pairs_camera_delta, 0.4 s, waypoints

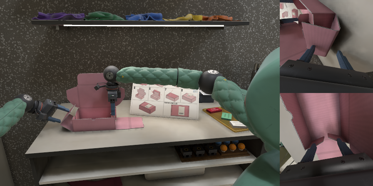R -150 98 1036, -1 95 31, -14 -31 94, 68. L -426 124 1016, 60 37 71, -66 73 17, 72. Base. Camera 505, 0 -95 -32

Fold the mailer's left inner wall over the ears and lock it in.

R: position x=+1 y=+14 z=+5 rotation rx=-0.3 ry=+0.0 rz=-0.4 grip=+2 | L: position x=+34 y=-15 z=+10 rotation rx=+0.4 ry=-0.1 rz=+0.8 grip=-18 | base forward=+0 left=+0 turn_left=+0.0
